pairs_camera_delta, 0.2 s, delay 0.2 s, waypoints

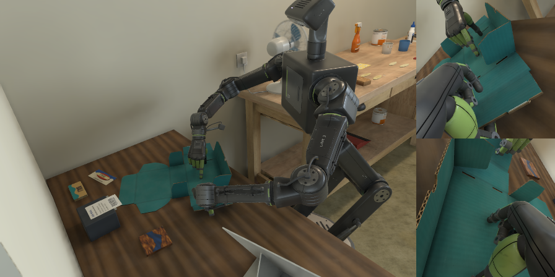R -23 137 1319, 9 87 49, -15 49 -86, 68, tips 15 -11 122, 16 101 125, 6 44 74, -10 40 66, -21 39 60. L 6 247 1093, 7 75 66, 18 64 -75, 27, tips 16 -18 106, 16 -76 107, 6 -43 75, -10 -40 66, -22 -39 59. Base. Camera 778, -10 -87 -49

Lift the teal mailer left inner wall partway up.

R: position x=+5 y=+15 z=+14 rotation rx=+2.0 ry=+0.3 rz=-0.7 grip=-15 thumb thumb_x=+1 thumb_y=+5 thumb_z=+2 index index_x=+1 index_y=-11 index_z=+2 middle middle_x=+0 middle_y=+0 middle_z=+1 ring ring_x=+0 ring_y=+0 ring_z=+0 little little_x=+0 little_y=+0 little_z=+0 | L: position x=-17 y=-84 z=+10 rotation rx=-2.5 ry=+0.4 rz=-0.4 grip=-1 thumb thumb_x=+0 thumb_y=+0 thumb_z=+0 index index_x=+0 index_y=+0 index_z=+0 middle middle_x=+0 middle_y=+0 middle_z=+0 ring ring_x=+0 ring_y=+0 ring_z=+0 little little_x=+0 little_y=+0 little_z=+0 | base forward=+1 left=+0 turn_left=+0.0
